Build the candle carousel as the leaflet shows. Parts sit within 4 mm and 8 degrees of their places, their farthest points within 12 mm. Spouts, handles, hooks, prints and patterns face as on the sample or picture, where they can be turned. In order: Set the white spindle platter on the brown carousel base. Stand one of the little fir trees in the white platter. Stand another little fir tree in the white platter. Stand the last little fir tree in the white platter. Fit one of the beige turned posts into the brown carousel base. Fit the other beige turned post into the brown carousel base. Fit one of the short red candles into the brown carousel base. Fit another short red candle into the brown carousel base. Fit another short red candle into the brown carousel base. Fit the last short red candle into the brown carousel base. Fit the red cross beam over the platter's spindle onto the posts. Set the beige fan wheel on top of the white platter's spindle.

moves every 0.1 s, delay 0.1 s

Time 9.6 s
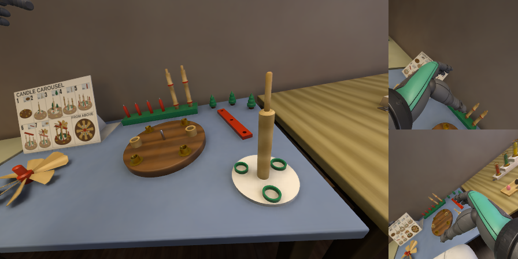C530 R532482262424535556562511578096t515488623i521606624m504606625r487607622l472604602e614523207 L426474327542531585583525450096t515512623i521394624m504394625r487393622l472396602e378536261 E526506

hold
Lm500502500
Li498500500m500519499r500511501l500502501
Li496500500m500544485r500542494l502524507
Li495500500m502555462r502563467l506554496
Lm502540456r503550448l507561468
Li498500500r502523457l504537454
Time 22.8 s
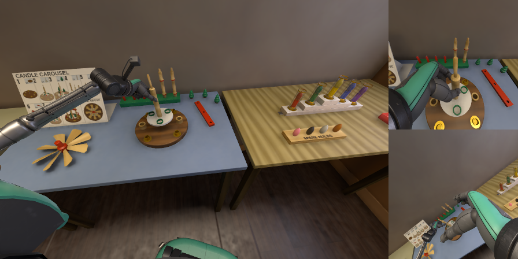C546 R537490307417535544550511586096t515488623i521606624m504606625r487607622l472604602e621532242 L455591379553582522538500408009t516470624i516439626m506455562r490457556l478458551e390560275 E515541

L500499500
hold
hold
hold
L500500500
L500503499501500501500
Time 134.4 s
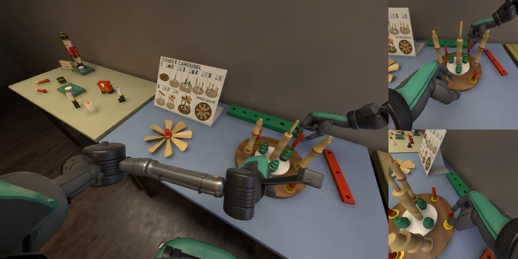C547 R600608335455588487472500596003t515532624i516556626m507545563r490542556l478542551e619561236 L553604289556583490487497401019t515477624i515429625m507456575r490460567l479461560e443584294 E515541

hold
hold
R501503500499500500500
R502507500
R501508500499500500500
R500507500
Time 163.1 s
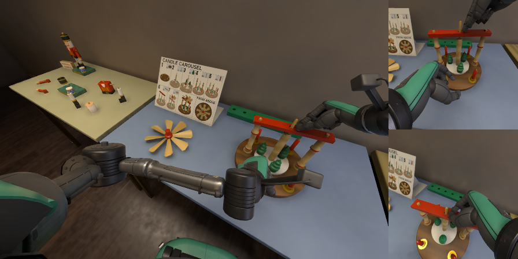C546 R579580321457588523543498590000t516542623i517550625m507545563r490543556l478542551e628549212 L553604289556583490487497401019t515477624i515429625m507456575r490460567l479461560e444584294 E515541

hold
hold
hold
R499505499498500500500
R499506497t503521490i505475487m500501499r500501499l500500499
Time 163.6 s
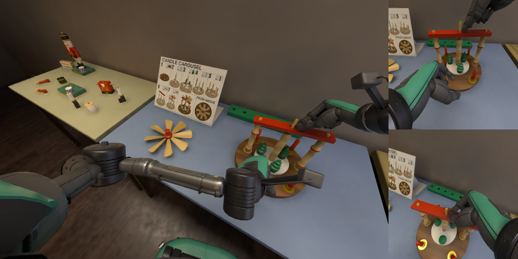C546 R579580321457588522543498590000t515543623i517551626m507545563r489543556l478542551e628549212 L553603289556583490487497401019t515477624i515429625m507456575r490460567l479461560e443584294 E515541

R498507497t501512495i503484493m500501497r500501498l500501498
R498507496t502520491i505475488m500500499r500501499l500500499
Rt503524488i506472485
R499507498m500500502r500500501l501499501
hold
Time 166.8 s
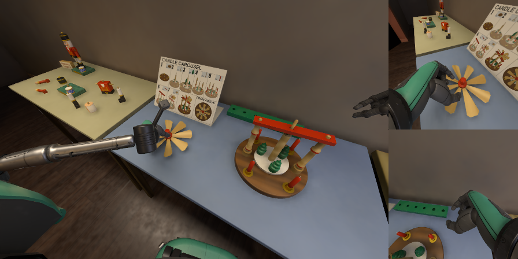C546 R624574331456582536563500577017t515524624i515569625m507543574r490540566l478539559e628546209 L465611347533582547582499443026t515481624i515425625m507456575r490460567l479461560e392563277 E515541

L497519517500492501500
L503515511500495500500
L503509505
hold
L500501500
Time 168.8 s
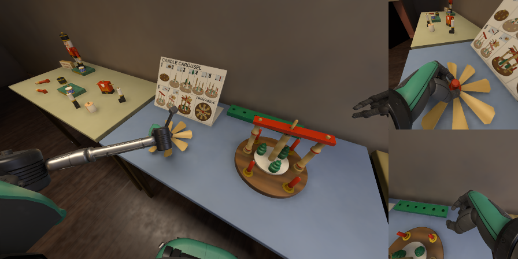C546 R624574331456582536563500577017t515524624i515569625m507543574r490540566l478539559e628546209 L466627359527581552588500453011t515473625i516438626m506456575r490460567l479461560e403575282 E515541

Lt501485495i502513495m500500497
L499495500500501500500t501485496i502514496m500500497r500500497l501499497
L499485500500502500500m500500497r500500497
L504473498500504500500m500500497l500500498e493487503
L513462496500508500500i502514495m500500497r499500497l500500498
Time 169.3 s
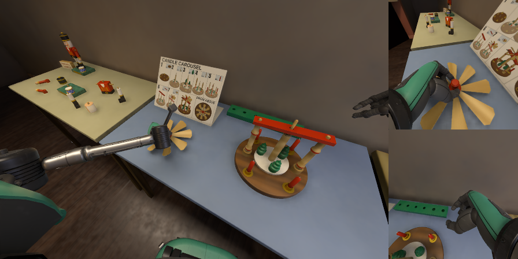C546 R624574331456582536563500577017t515524624i515569625m507543574r490540566l478539559e628546209 L466624359528581551587500451009t515471624i515439626m506456570r491460562l479460555e402573281 E515541

L523457492500511500500
L531457489500512500500t502485496m500500497r500500497l500499498
L535459488500513500500
L537460488500513500500t502486496m500500497r500499498l500499498e510495513
L538461487500513500500e513495515
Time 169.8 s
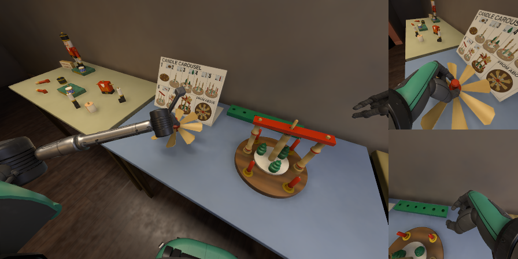C546 R624574331456582536563500577017t515524624i515569625m507543574r490540566l478539559e628546209 L480603354537581545576501435009t515471624i515439625m506455566r490460558l479460553e402569285 E515541

L539462487500513500500t502485496m500500497r500499499l500499499e517496517
L540462487500513500500e520497517
L540463487500513500500r500499499e522496518
L540463486500513499500e524495518
L541465486500513499500e527495519
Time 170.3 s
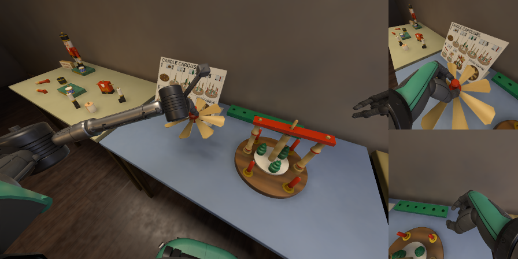C546 R624574331456582536563500577017t515524624i515569625m507543574r490540566l478539559e628546209 L500584347546581535560501420009t515471624i515439625m506455563r490459557l478459551e411567293 E515541

L542465486500513500500r499499499e530494519
L543467485500513500500e533492518
L544470485500513500500e535491516
L546473485500513499500e536491515
L548476484500513499500e538491513
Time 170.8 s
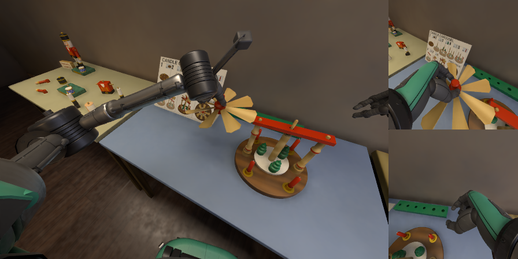C546 R624574331456582536563500577017t515524624i515569625m507543574r490540566l478539559e628546209 L522568340553581524541500409009t515471624i515439625m506455563r490458556l478458551e427563302 E515541

L549479484500512499500e539491511
L550480484501513500500e540489508
L550482484501513500500e540489506
L551483484500513499500e539489503
L551486484500512499500e539489501
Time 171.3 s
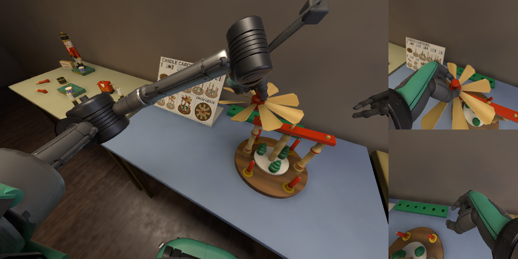C546 R624574331456582536563500577017t515524624i515569625m507543574r490540566l478539559e628546209 L548558331557581512520501402009t515471624i515439625m506455563r490458556l478458551e447558308 E515541

L551487485500512499500e538489499
L549491485500512500500e536491497
L541500488500511499500e527496496
L527513492500509499500
L513522496500506499500
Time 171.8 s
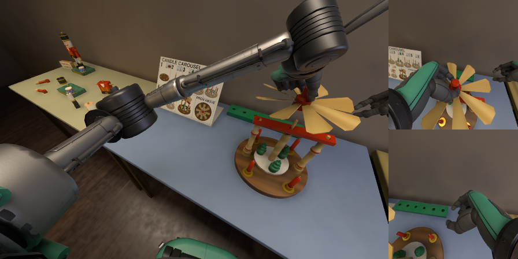C546 R624574331456582536563500577017t515524624i515569625m507543574r490540566l478539559e628546209 L571555324558581500499500400009t515471624i515439625m506455563r490458556l478458551e465552307 E515541

L504521499500504499500
L500515500
L499508500
hold
hold
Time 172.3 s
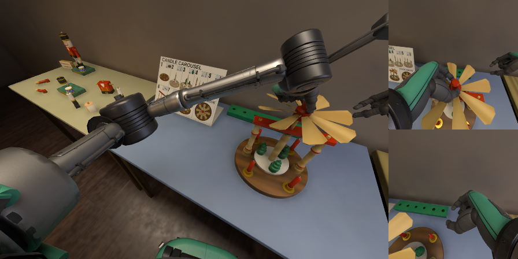C547 R624574331456582536563500577017t515524624i515569625m507543574r490540566l478539559e628546209 L574562323559581497494500400009t515471624i515439625m506455563r490458556l478458551e465557306 E515541

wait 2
L500503501501500500500
L500506501502500500500
L500508500
L500507499
L499507500
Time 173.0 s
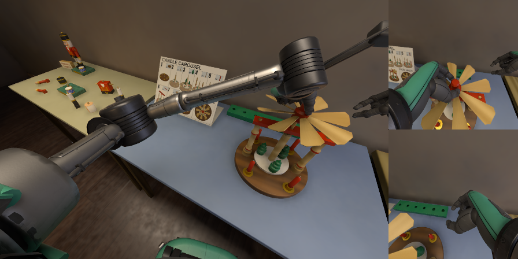C547 R624574331456582536563500577017t515524624i515569625m507543574r490540566l478539559e628546209 L574564323559581498494502400009t515471624i515439625m506455563r490458556l478458551e464558306 E515541

L499506500
L500504500
hold
hold
hold
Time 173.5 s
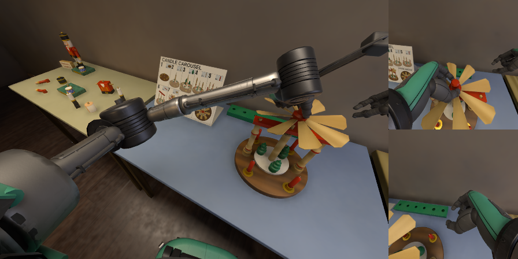C546 R624574331456582536563500577017t515524624i515569625m507543574r490540566l478539559e628546209 L574567323559581498494502400009t516471624i515439625m506455563r490458556l478458551e464560305 E515541

L500504500
L499508500
L499511500
L500510500
L500509500
L500508500
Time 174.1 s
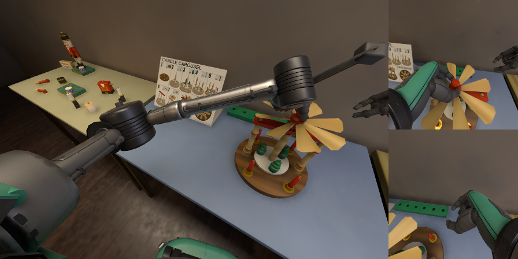C546 R624574331456582536563500577017t515524624i515569625m507543574r490540566l478539559e628546209 L574570323559581498494502400009t516471624i515439625m506455563r490458556l478458551e463561305 E515541

L500509500500499501500
hold
L501506500
L501503500e500496501
L501502500
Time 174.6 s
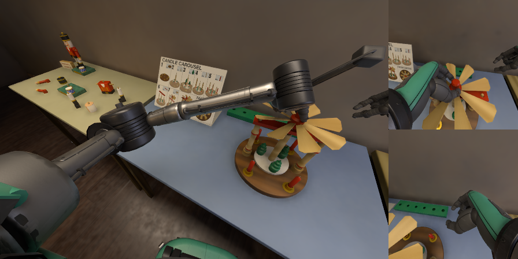C546 R624574331456582536563500577017t515524624i515569625m507543574r490540566l478539559e628546210 L574570323559580499495503400010t517472624i515439625m506455563r490458556l478458551e463562305 E515541

hold
Lt498485496i502513496r500499500
hold
hold
L501502501500504501500
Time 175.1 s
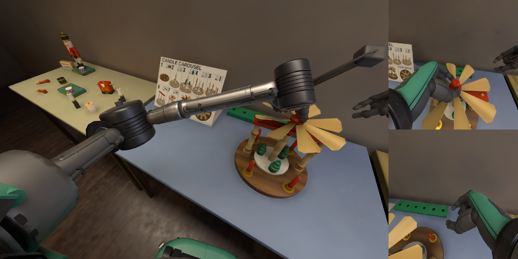C546 R624574331456582536563500577017t515524624i515569625m507543574r490540566l478539559e628546209 L574570323559581499495503400009t516471624i515439625m506455563r490457556l478458551e463561305 E515541

L501501501500508500500
L500500502500512500500
L500500502499513500500
L500499502500512500500
L500499501500509500500
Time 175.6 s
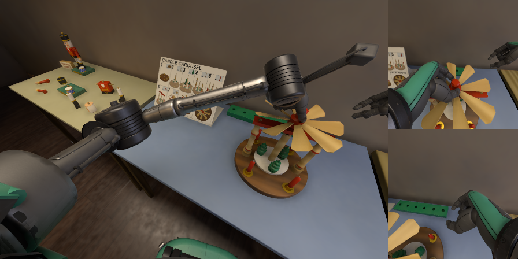C546 R624575331456582536563500577017t515524624i515569625m507543574r490540566l478539559e628546209 L574570323558581491481502402009t516471624i515439625m506455563r490457556l478458551e460561306 E515541

L500500501500505500500
hold
hold
hold
L500502499500501500500
L500504499500502500500
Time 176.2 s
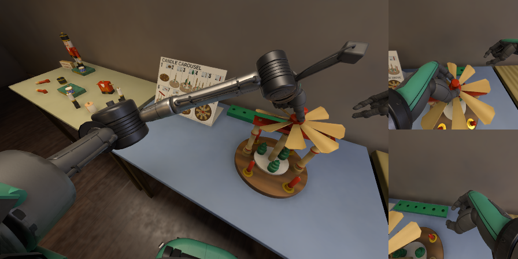C546 R624574331456582536563500577017t515524624i515569625m507543574r490540566l478539559e628546209 L574570324557581486473502404009t515471624i515438626m506455563r490457556l478458551e458561306 E515541

L500504500500504500500
L500504501500505500500
L500504502500506500500
L500504501500506500500
L500504501500504501500
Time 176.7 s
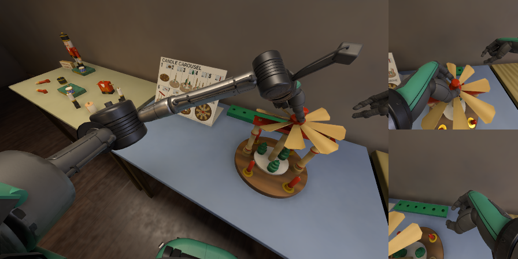C546 R624574331456582536563500577017t515524624i515569625m507543574r490540566l478539559e628546209 L574570323556581482467503406009t516471624i515439626m506455563r490457556l478458551e457561306 E515541

L500504501499503501500
hold
hold
hold
L500504500500503501500
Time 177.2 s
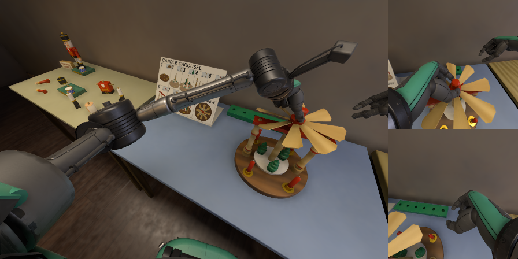C546 R624574331456582536563500577017t515524624i515569625m507543574r490540566l478539559e628546209 L574570324555581479462502408009t516471624i515439626m506455563r490457556l478458551e457561306 E515541

L501504501500506500500
L501504502500508500500
L501504502500509501500
L500504501500510501500
L500504501500509501500
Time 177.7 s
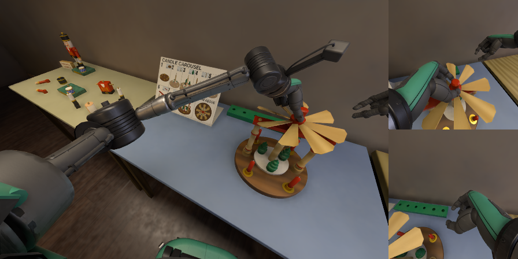C546 R624574331456582536563500577017t515524624i515569625m507543574r490540566l478539559e628546209 L574570324552581473452503413009t516471624i515439626m506455563r490457556l478458551e456561306 E515541

L500504501500507500500
L501504501500505500500e499498501
hold
hold
hold
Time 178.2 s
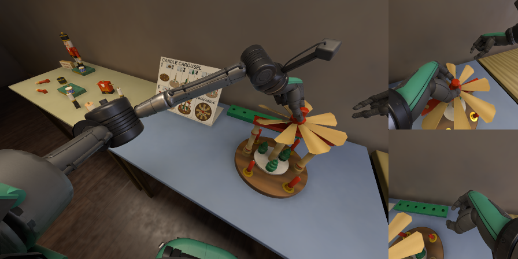C546 R624574331456582536563500577017t515524624i515569625m507543574r490540566l478539559e628546209 L574570324550581469444503417009t516471624i515439626m506455563r490457556l478458551e455560307 E515541

L500502501500502501500
L500500501500504501500
L500499501
L500499500500500500500
L499499499500492500500
L499499498500485500500
